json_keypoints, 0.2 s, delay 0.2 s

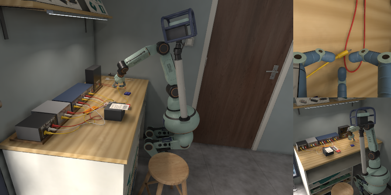R 493 -33 40, 28 -49 -83, -55 -79 28, 29, tips 0 -23 133, 19 11 132, -19 11 132. Base. Camera 155 1435 569, 4 -92 -39, -99 -7 7
{"arm": {"points": [459.9, 25.4, 139.1, 506.7, -13.7, 32.8, 479.7, -52.8, 46.8], "thumb": [0.0, -23.3, 132.5], "index": [19.4, 11.4, 132.2], "middle": [-19.5, 11.0, 132.1]}, "base": [0.0, 0.0, 0.000]}

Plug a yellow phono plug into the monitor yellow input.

{"arm": {"points": [453.7, 26.5, 136.9, 501.0, -9.3, 29.3, 473.1, -51.4, 43.9], "thumb": [0.0, -24.3, 132.5], "index": [21.3, 12.4, 132.3], "middle": [-20.4, 11.1, 132.7]}, "base": [0.2, 0.0, -0.001]}
